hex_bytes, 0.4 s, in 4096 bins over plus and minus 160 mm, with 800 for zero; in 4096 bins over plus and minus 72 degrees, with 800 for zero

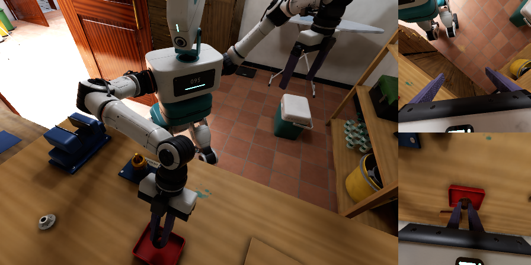R -81 539 128, -18 90 -39, 91 0 -41, 20. L 368 340 589, 0 100 0, 88 0 47, 128. Base. Camera 606, 3 73 68, 100 -4 0

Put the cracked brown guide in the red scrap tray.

86C80097E7FD8027F4AFC800800800800800800000800800800
